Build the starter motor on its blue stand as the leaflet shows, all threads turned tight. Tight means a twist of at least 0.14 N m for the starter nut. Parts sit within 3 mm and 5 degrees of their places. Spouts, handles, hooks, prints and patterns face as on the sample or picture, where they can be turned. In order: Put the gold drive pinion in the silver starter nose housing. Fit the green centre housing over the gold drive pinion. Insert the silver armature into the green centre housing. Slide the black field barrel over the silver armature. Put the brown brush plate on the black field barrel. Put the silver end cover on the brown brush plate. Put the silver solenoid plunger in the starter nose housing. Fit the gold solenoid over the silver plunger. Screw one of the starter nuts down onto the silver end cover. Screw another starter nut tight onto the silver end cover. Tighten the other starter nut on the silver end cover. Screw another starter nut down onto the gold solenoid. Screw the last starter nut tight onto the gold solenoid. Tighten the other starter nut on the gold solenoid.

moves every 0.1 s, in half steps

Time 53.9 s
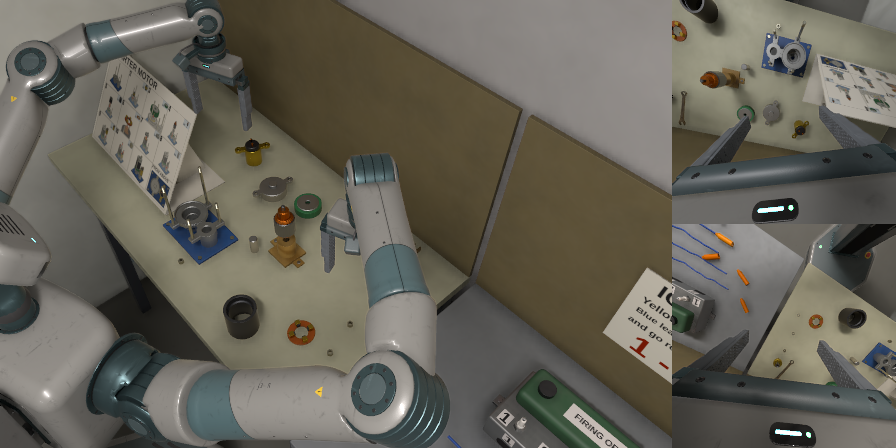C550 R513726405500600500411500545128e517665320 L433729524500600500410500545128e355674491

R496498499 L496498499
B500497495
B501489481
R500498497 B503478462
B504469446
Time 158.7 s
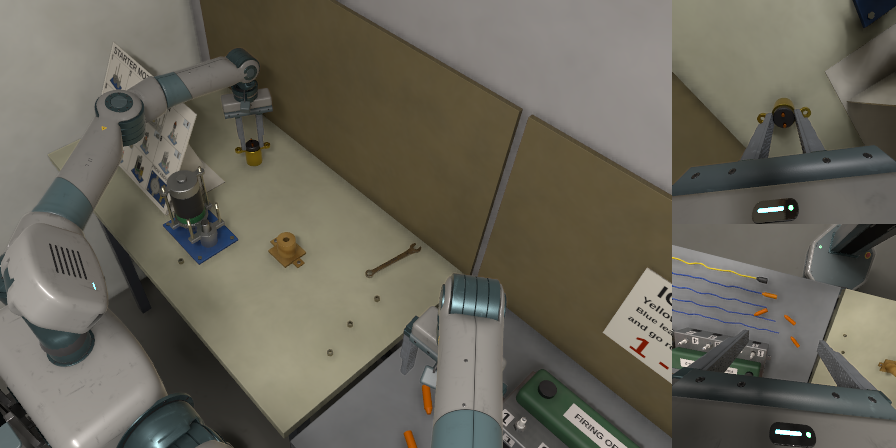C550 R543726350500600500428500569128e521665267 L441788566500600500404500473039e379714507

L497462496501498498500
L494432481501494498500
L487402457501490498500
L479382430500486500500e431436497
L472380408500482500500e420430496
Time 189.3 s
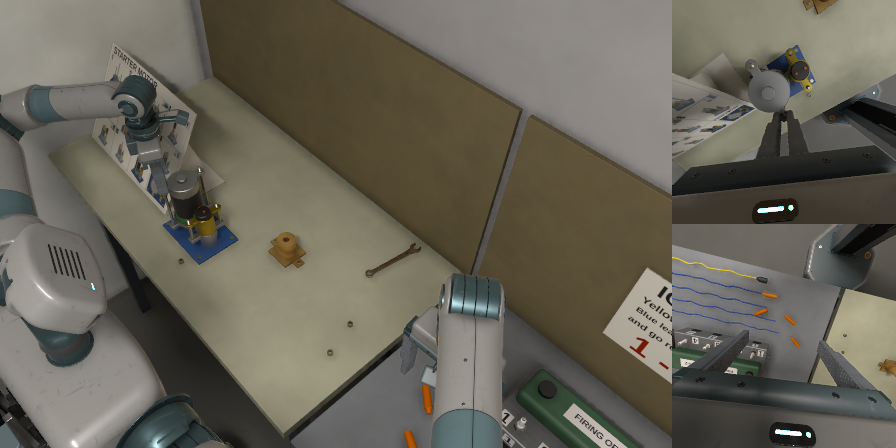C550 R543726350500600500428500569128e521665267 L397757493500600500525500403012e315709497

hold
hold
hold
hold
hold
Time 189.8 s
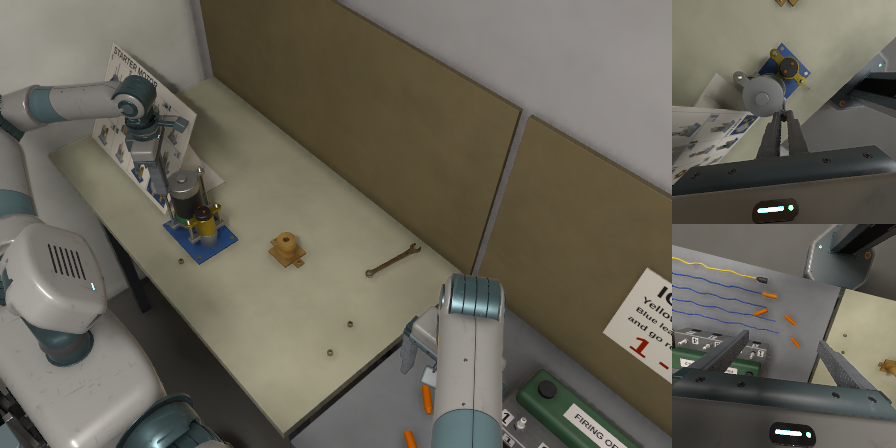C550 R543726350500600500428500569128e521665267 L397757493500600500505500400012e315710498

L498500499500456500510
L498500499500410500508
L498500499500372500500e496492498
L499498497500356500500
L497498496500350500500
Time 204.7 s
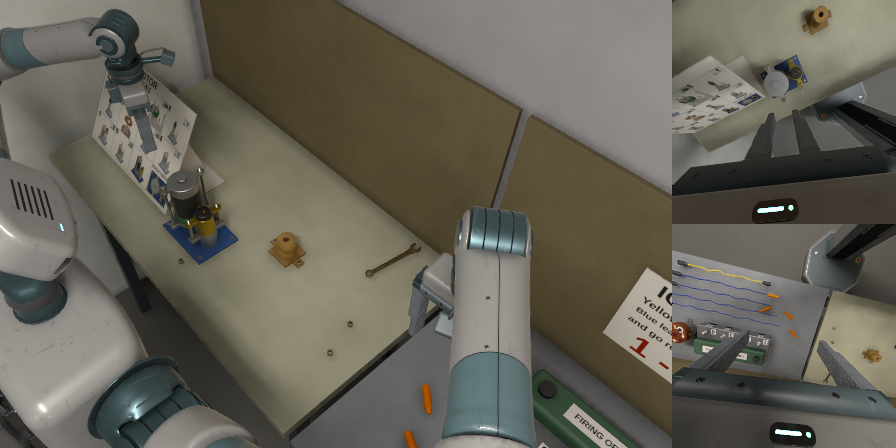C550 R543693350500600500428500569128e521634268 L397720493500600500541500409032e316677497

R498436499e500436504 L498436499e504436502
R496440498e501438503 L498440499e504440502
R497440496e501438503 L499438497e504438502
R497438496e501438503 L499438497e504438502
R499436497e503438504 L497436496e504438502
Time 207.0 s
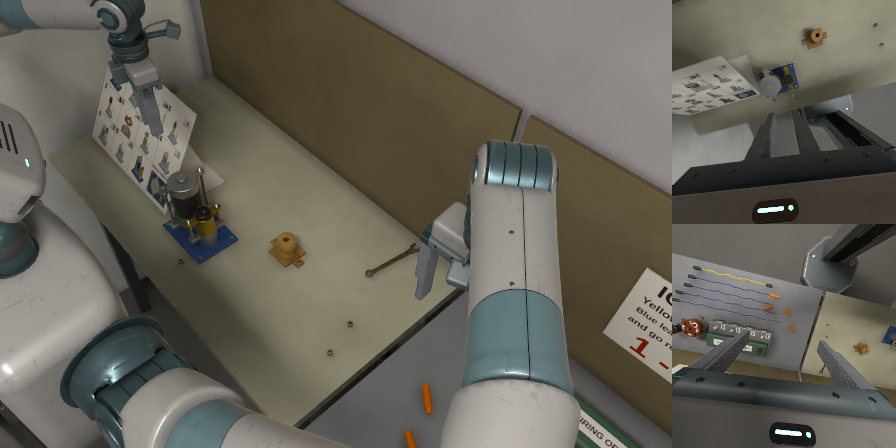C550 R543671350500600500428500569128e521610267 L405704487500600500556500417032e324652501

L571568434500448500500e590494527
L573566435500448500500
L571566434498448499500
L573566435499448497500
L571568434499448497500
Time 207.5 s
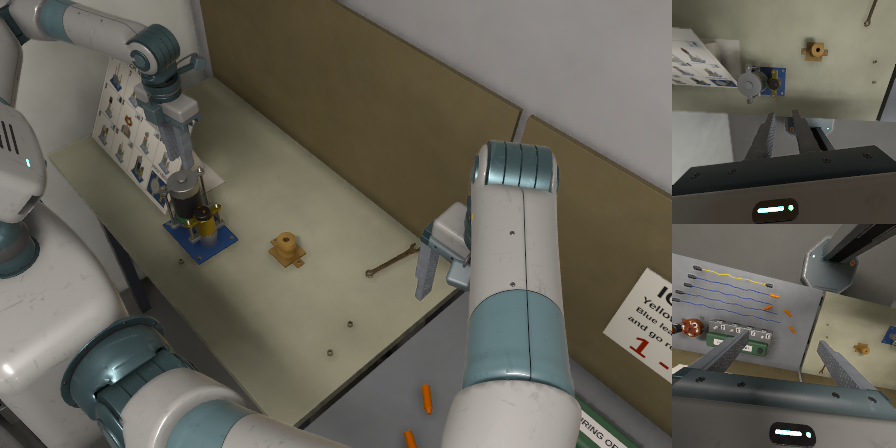C550 R543671350500600500428500569128e521610267 L421719474499600500582501443032e342651506

L573568435499448497500
L572568437500448500500
L572568437500448500500
L572568437500448500500e619524502
L573568435499448497500
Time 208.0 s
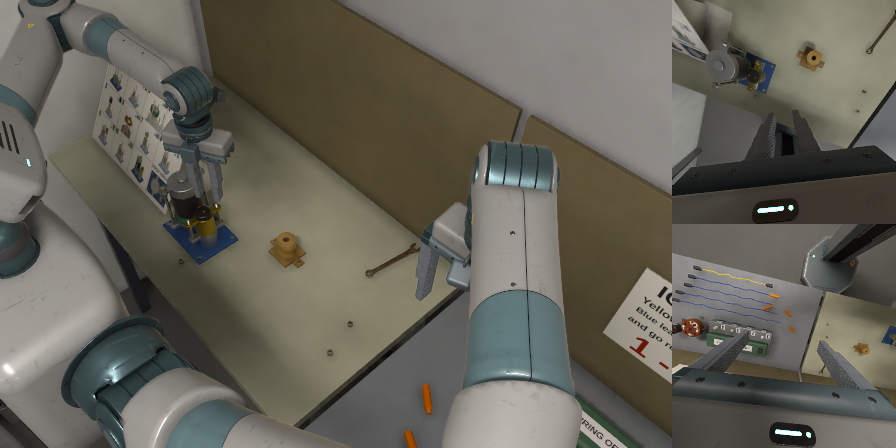C550 R543671350500600500428500569128e521610267 L435732462499600500597501474032e365656508

L572566437499448497500
L571566436499448497500
L571566436501448498500
L571568436500448500500
L572568437500448500500
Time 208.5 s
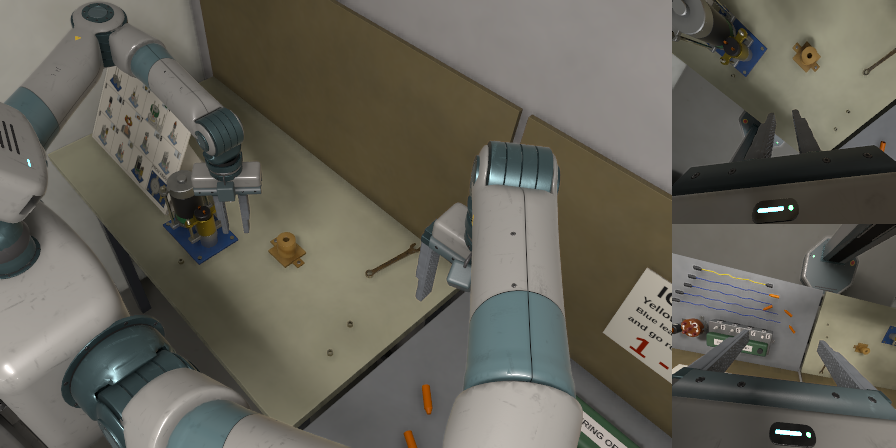C550 R543671350500600500428500569128e521610267 L449745450499600500600501508032e387663506

L572568437501448498500
L572568437501450498500e604552462
L571568436499450497500e599550458
L572566437499450497500e594552455
L571566436499448497500
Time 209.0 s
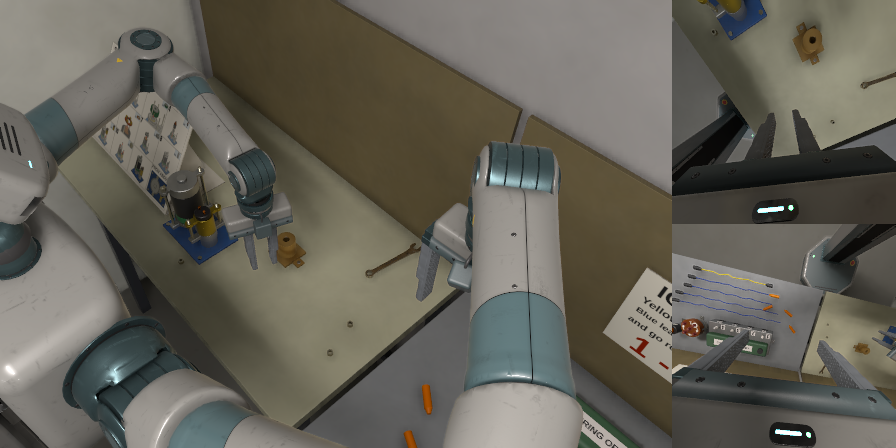C550 R543671349500600500428500569128e521610267 L463758438499600500591501541032e407672499

L572566437501448498500
L571568436500448500500
L572568437500448500500
L571568438499448497500
L571566438501448498500
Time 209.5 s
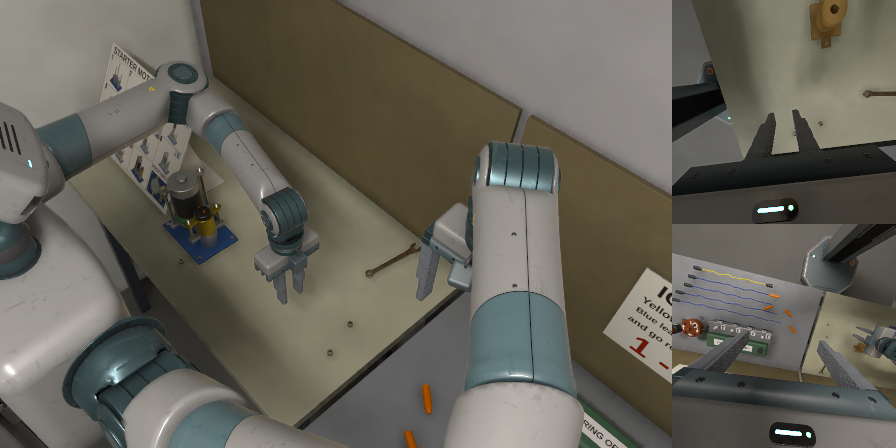C550 R543671349500600500428500569128e521610267 L478771426499600500572501569032e423685488

L571566438501448498500
L572566437501450498500
L570566437499450497500
L564564443499454497500
L553558451499458497500e543548437
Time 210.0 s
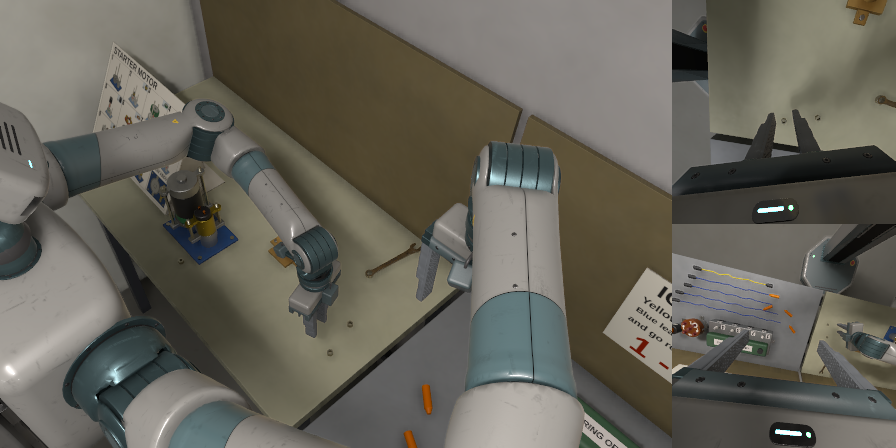C550 R543671349500600500428500569128e521609267 L491784414499600500546501589032e434697474

L536540467501472498500
L519522481501484498500
hold
hold
hold
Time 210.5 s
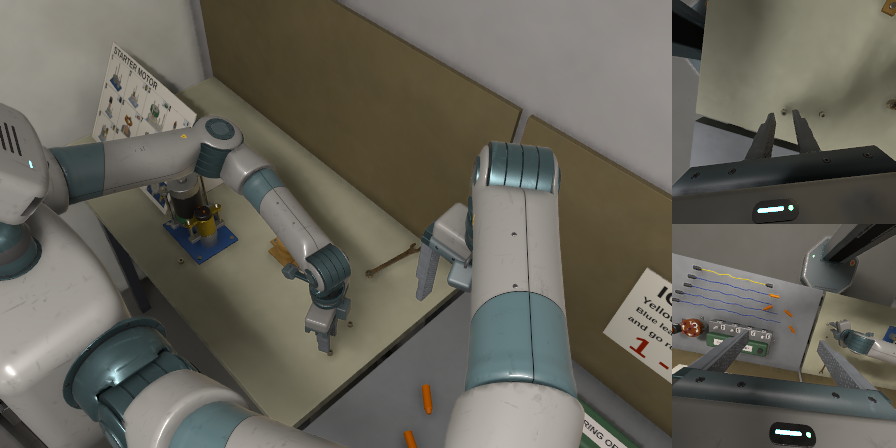C550 R543671349500600500428500569128e521609267 L496790410500600500534500594032e438701469

hold
L501516498500492500500
L505534496500486500500
L506550494500482500500
L505554496500482500500
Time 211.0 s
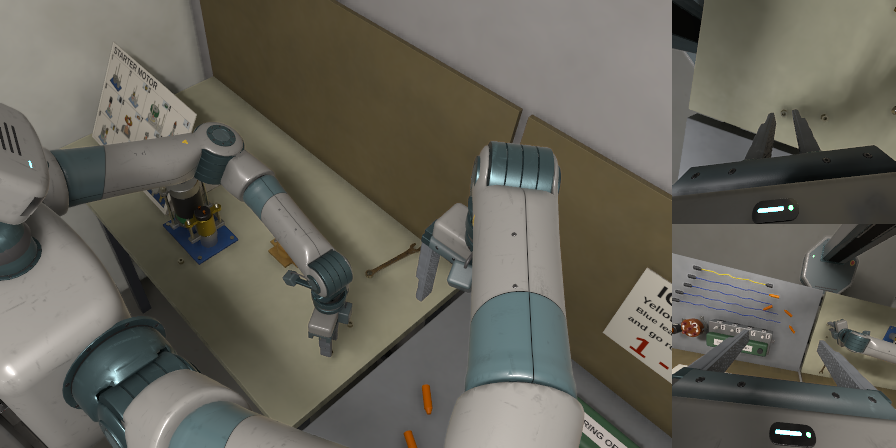C550 R543671349500600500428500569128e521609267 L497795410500600500528500596032e438704467

L504550497
L501540498
L499526497
hold
hold
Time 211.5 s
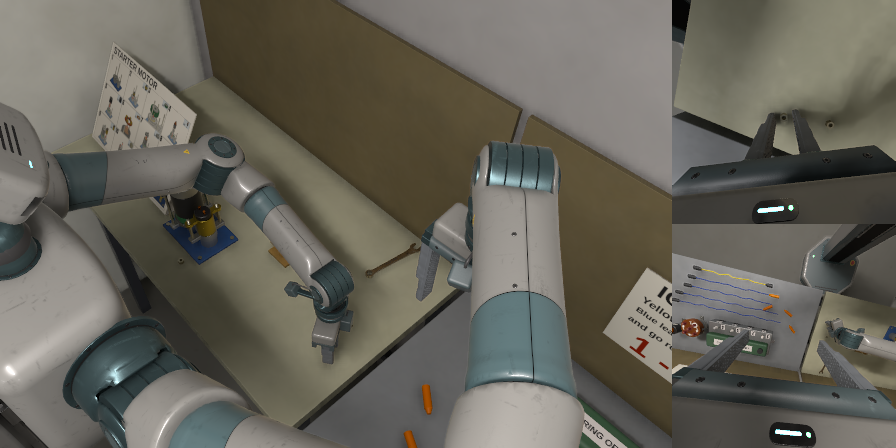C550 R543671350500600500428500569128e521609267 L498801409500600500524500597032e438709465

hold
hold
L497498501501500498468
hold
hold
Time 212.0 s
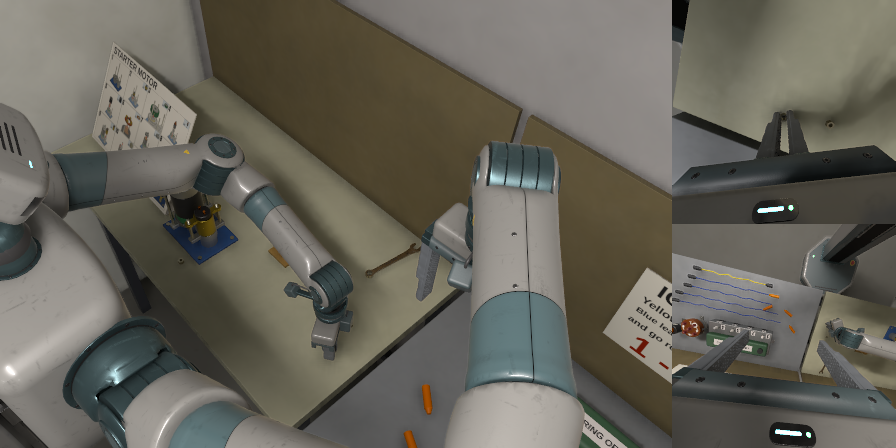C550 R543671350500600500428500569128e521609267 L498802409500600500524500597012e438709465

hold
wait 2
L496494500500498500500
L496474500500494500500
L494448503500488500500
L483424518500476500500
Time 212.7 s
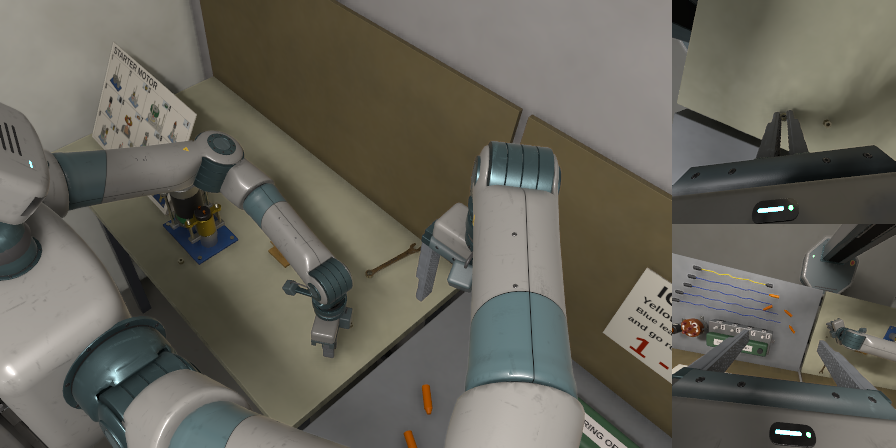C550 R543671349500600500428500569128e521609267 L498798410500600500520500598012e438708465

L469412538500464500500e475454552
L449418561500454500500e453456570
L436428577500448500500e437460580
L427438586499448502500e424468584
L423444588499448502500e418470581
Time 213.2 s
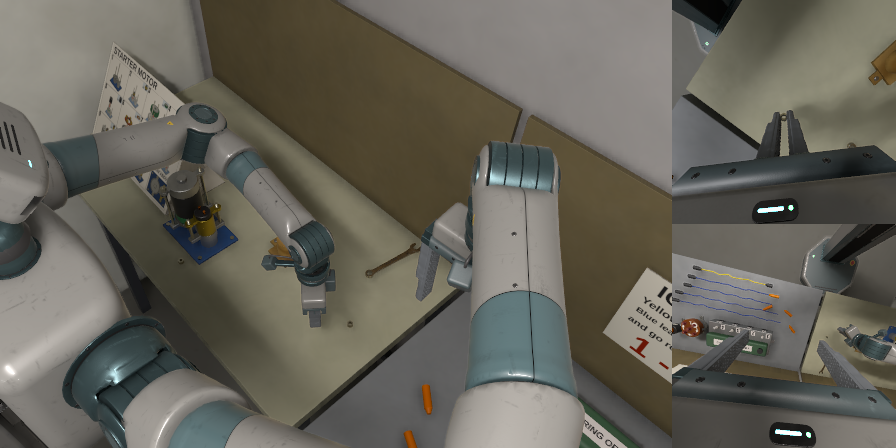C550 R543671350500600500428500569128e521609267 L488783422501600500490500600012e429700478

L423446590499448502500
L423446590500446500500
L424446591500446500500
L423446593500446500500
L423446593499448502500
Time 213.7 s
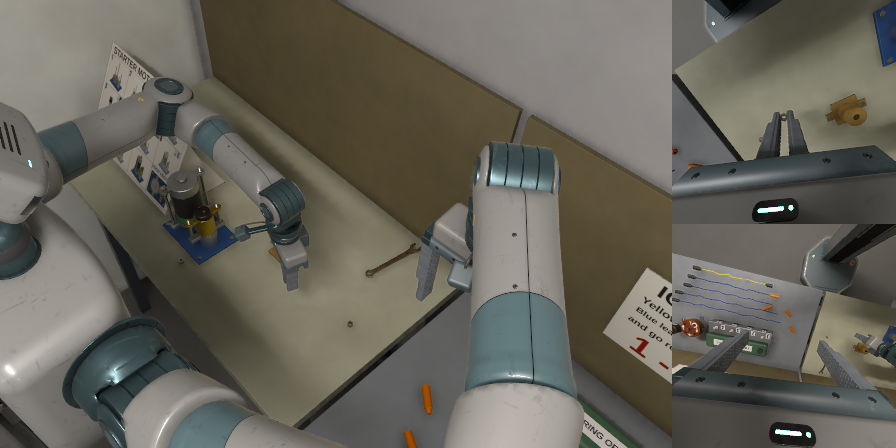C550 R543671349500600500428500569128e521610267 L476774437501600500460500592012e411695493

L422446592499448502500
L423446590501448503500e401466549
L423448590502448501500e399462546
L424446591502448501500e396458542
L424446591500446500500
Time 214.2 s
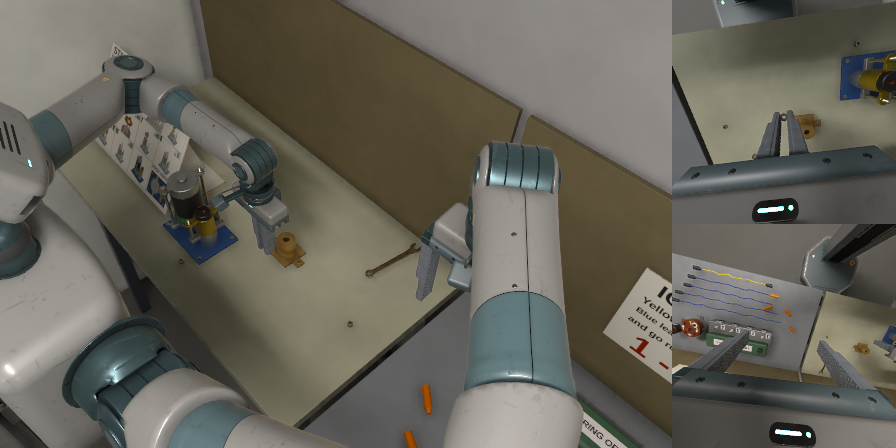C550 R543671350500600500428500569128e521610267 L460764456501600500429500570012e391688502

L422446592500446500500
L423446590500446500500
L423448590500448500500
L423448590500448500500
L424448591499448502500
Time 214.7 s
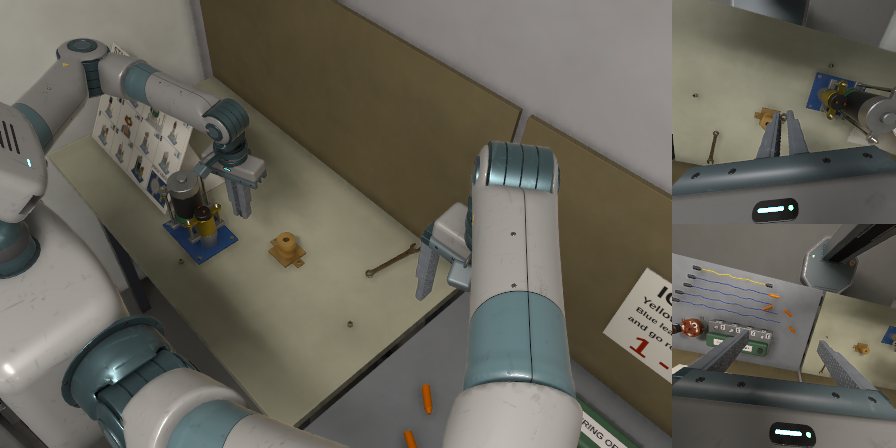C550 R543671350500600500428500569128e521610267 L446754474501600500409501541012e370682508

L423446593501448503500e399462507
L423446593501448503500e403460503
L424446591502446501500
L423446590500446500500
L423450590500446500500
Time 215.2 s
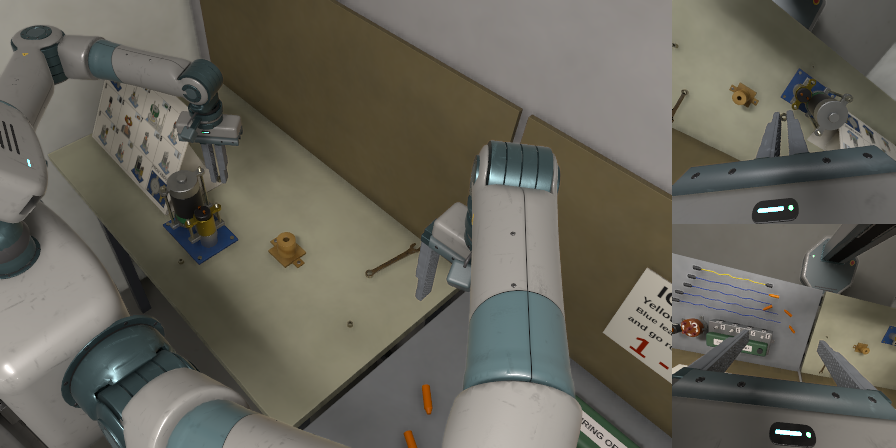C550 R543671350500600500428500569128e521610267 L433745490500600500401500511012e350675508

L422460592500448500500
L423478593502448501500
L428512584502448501500
L435544574502450501500
L454564553502456501500
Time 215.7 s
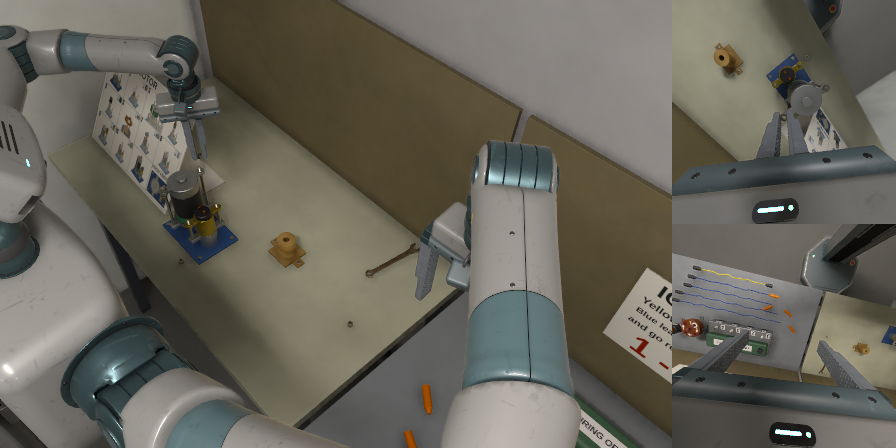C550 R543671350500600500428500569128e521610267 L419744508500600500404500474012e335674505

L471566532500466500500
L485550515e490512497
L494528503501490498500
hold
hold
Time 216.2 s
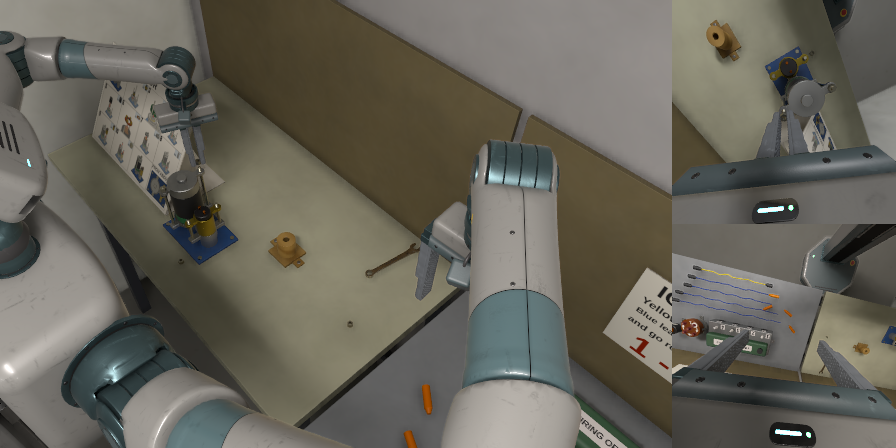C550 R543671350500600500428500569128e521610267 L416752511500600500407500462012e332676504

hold
hold
L499502497
L501506498
L501512498
L499516497
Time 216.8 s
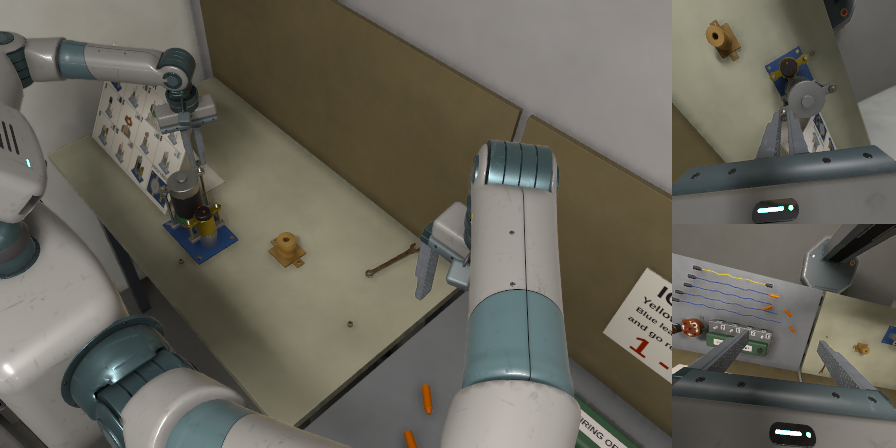C550 R543671350500600500428500569128e521610267 L416753511500600500407500462012e332677504

L499518497
L499518497
L498516499500500500500
L498514499500508500500
L498510499500546500500
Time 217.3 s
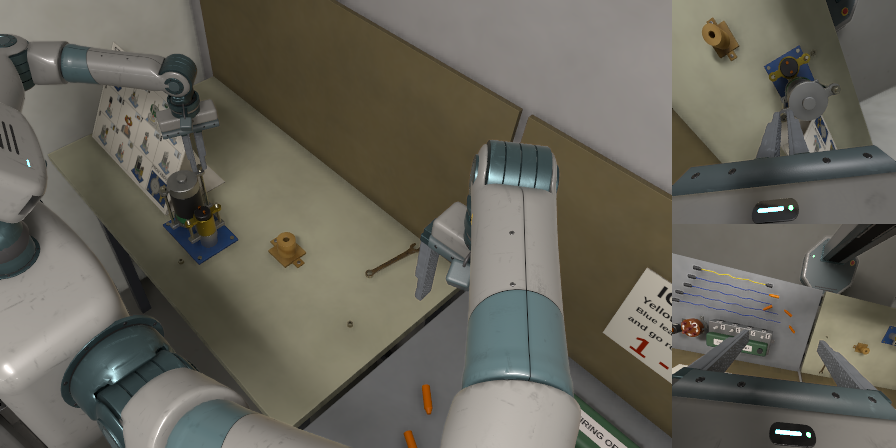C550 R543671350500600500428500569128e521610267 L416756511500600500407500463012e332678504

L498506499500590500500
L498506499500628500500
L498506499500648500500e508496502
L498506499500656500500
L498506499500658500500
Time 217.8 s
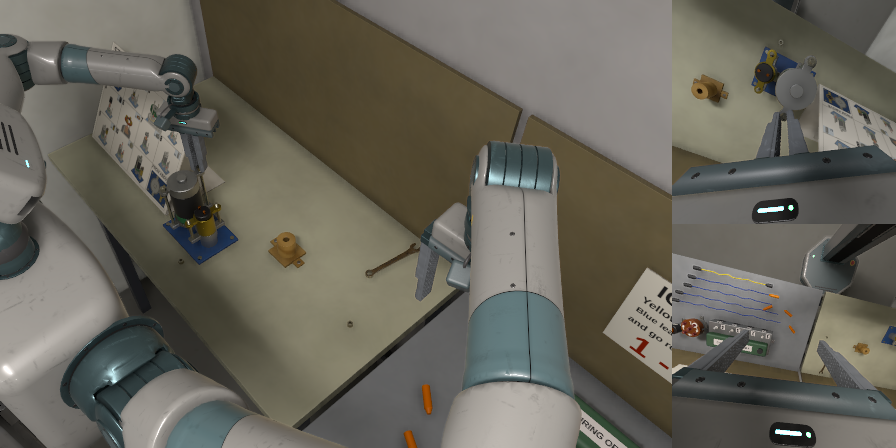C550 R543671350500600500428500569128e521610267 L417756511500600500403500525012e332678505

L498506499500658500500
L498506499500658500500e508496502
L499506497500658500500
L499506497500660500500
L498506499500660500500
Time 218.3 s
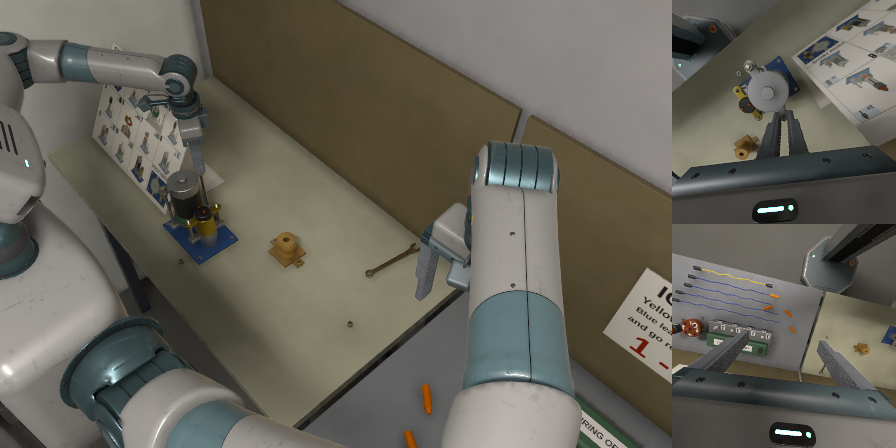C550 R543671349500600500428500569128e521609267 L417756510500600500481500598012e333677505

L498506499500660500500e504494502
L498506499500658500500
L498506499500658500500
L498506499500658500500
L498506499500660500500e502498501
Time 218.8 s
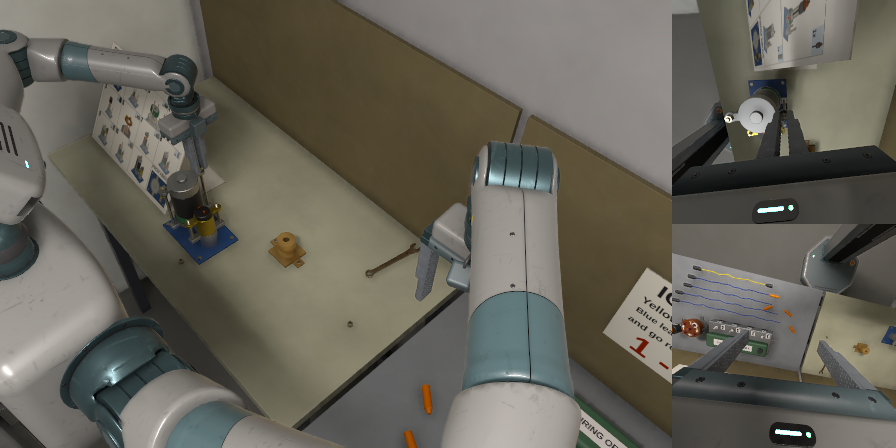C550 R543671349500600500428500569128e521610267 L417756510500600500574500567012e333676505

L498506499500660500500
L496506498500660500500
L498506499500660500500e504492502
L498506499500660500500
L497506501500658500500
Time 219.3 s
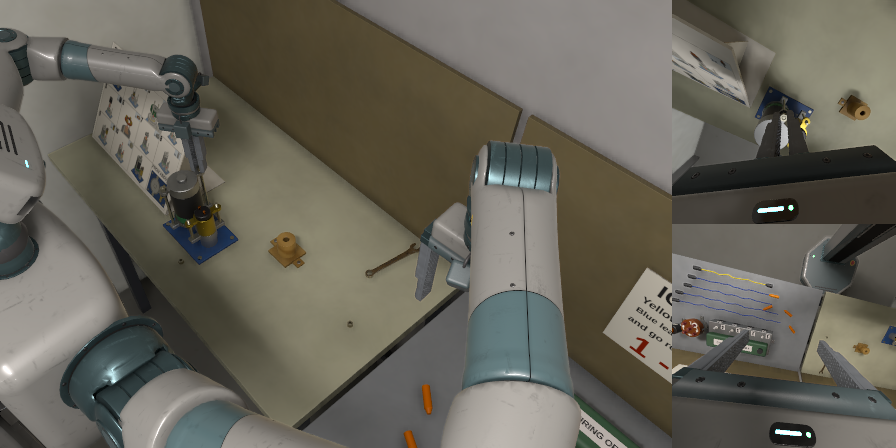C550 R543671350500600500428500569128e521610267 L417756510500600500595500470012e333675505

L497506501500658500500
L497506501500658500500
L497506501500652500500e502496501
L498506499500614500500
L498506499500570500500
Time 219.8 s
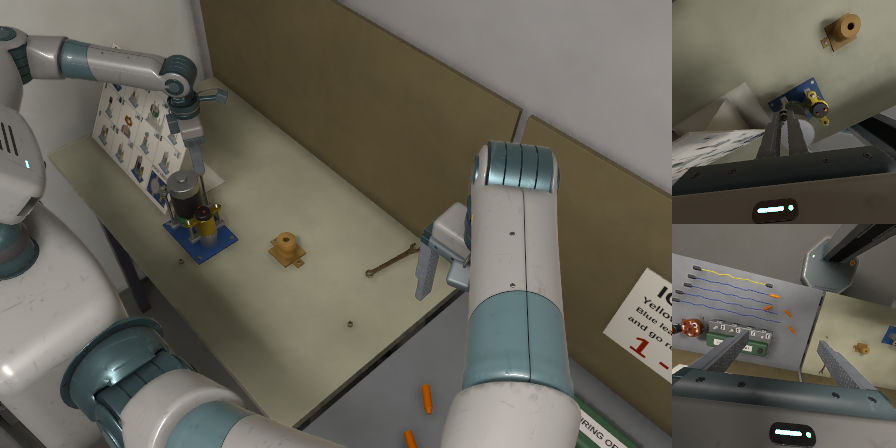C550 R543671350500600500428500569128e521610267 L416756510500600500528500404012e333674505

hold
hold
hold
hold
L498504499500456500510
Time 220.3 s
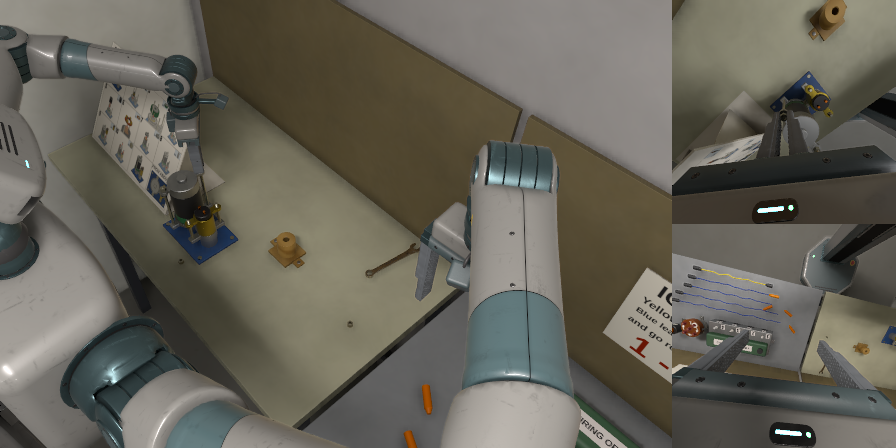C550 R543671350500600500428500569128e521610267 L416756510500600500515500401012e333674505

L500502500500410500508
L500500500500372500500
L500494500500354500500e500504500
L499494497500350500500
L497496496500346500500
